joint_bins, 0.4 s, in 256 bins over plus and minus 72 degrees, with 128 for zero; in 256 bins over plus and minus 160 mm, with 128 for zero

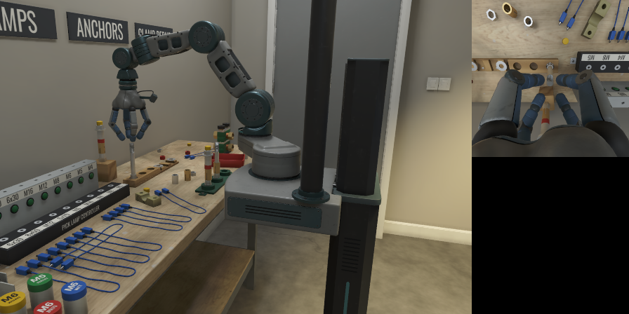R joints 53 -57 29 81 0 70 -40, 599 -97 183, 0 0 -100, 71 71 0, 38, tips 0 -28 157, 28 0 158, 0 28 157, -28 0 158. Torso joints 587. Base. Camera -147 1024 452, 29 -92 -26, -95 -31 1

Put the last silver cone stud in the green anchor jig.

129 126 134 134 128 116 128 60 128 128 128 128 128 128 128 128 128 128 128 128 128 128 128 128
